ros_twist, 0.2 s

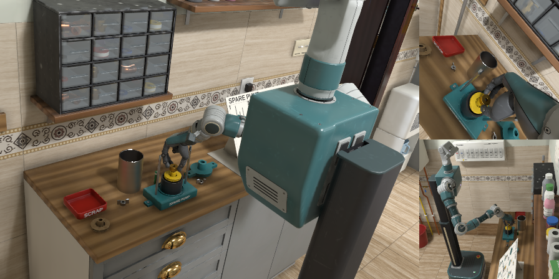R 541 -115 973, 1 -1 -100, 94 35 1, 23, tips 15 26 125, 24 64 125, 6 63 125, -10 43 56, -22 42 51. Base. Camera -349 691 1721, 60 -65 -47, -66 -73 15

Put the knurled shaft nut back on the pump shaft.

twist: {linear: {x: 0.002, y: -0.002, z: 0.000}, angular: {x: 0.00, y: 0.00, z: 0.00}}
gripper: {position: 0.031}
thumb: {thumb_x: -0.002, thumb_y: -0.029, thumb_z: -0.004}
index: {index_x: 0.000, index_y: 0.023, index_z: -0.001}
middle: {middle_x: 0.000, middle_y: 0.028, middle_z: -0.001}
ring: {ring_x: 0.001, ring_y: -0.006, ring_z: 0.006}
little: {little_x: -0.002, little_y: -0.005, little_z: 0.005}
cmd_vel: {linear: {x: 0.000, y: 0.000}, angular: {z: 0.00}}
